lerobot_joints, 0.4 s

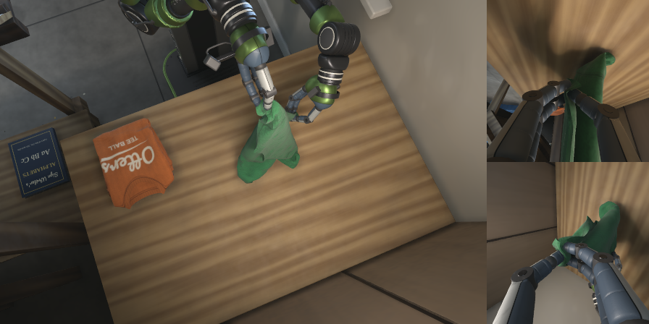R joints -31 6 136 -32 -66 -164, 554 -54 382, 65 -1 -76, -76 -6 -65, 0, tips 0 -11 145, 12 2 147, -12 3 146. L joints -4 2 104 26 -60 -165, 543 62 127, 1 -58 -82, 100 1 1, 0, tips 0 7 146, 12 -4 148, -12 -4 147. Torso joints 684. Base. Camera 754 -197 973, -18 8 -98, 44 90 0
{"right_j1.pos": -31.2, "right_j2.pos": 6.3, "right_j3.pos": 136.0, "right_j4.pos": -32.1, "right_j5.pos": -66.5, "right_j6.pos": -163.7, "right_grip.pos": 0, "right_thumb_x.pos": 0.0, "right_thumb_y.pos": -10.8, "right_thumb_z.pos": 144.6, "right_index_x.pos": 11.5, "right_index_y.pos": 2.1, "right_index_z.pos": 146.7, "right_middle_x.pos": -11.5, "right_middle_y.pos": 3.5, "right_middle_z.pos": 145.7, "left_j1.pos": -4.5, "left_j2.pos": 1.5, "left_j3.pos": 104.2, "left_j4.pos": 26.2, "left_j5.pos": -60.4, "left_j6.pos": -165.4, "left_grip.pos": 0, "left_thumb_x.pos": 0.0, "left_thumb_y.pos": 6.7, "left_thumb_z.pos": 145.9, "left_index_x.pos": 11.5, "left_index_y.pos": -3.5, "left_index_z.pos": 147.8, "left_middle_x.pos": -11.5, "left_middle_y.pos": -4.3, "left_middle_z.pos": 147.4, "t1.pos": 684.3, "forward.pos": 0.0, "left.pos": 0.0, "turn_left.pos": 0.0}

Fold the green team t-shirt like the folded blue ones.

{"right_j1.pos": -29.5, "right_j2.pos": 7.8, "right_j3.pos": 135.0, "right_j4.pos": -30.9, "right_j5.pos": -66.2, "right_j6.pos": -163.4, "right_grip.pos": 0, "right_thumb_x.pos": 0.0, "right_thumb_y.pos": 11.9, "right_thumb_z.pos": 132.5, "right_index_x.pos": 11.5, "right_index_y.pos": -16.5, "right_index_z.pos": 136.5, "right_middle_x.pos": -11.5, "right_middle_y.pos": -12.3, "right_middle_z.pos": 137.8, "left_j1.pos": -3.9, "left_j2.pos": -0.1, "left_j3.pos": 111.7, "left_j4.pos": 19.1, "left_j5.pos": -61.9, "left_j6.pos": -165.1, "left_grip.pos": 0, "left_thumb_x.pos": 0.0, "left_thumb_y.pos": -18.2, "left_thumb_z.pos": 131.4, "left_index_x.pos": 11.5, "left_index_y.pos": 17.8, "left_index_z.pos": 136.3, "left_middle_x.pos": -11.5, "left_middle_y.pos": 15.5, "left_middle_z.pos": 136.7, "t1.pos": 684.3, "forward.pos": 0.0, "left.pos": 0.0, "turn_left.pos": 0.0}
